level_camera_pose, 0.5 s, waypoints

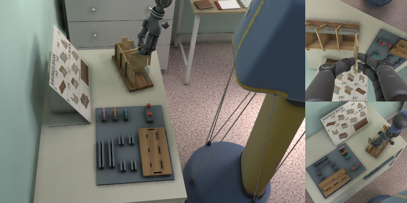R 15 1072 1340, -31 93 -20, 41 -6 -91, 0, tips 0 -11 175, 15 9 177, -15 9 178. Camera 2110, 4 73 69, 100 -6 0
R504768585469593480541494409000t500500500i500500500m500500500

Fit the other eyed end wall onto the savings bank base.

R504783586470593478542493410000t500527484i500478489m500478489
